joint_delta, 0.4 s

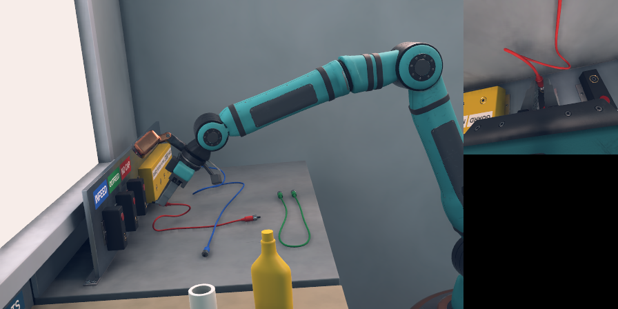R joints -25 14 93 -9 34 14, 855 349 70, 62 19 -76, -30 95 0, 13. Camera 123 1679 507, 36 -91 -22, -93 -35 -10

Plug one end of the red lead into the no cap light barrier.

R502514484509517490488
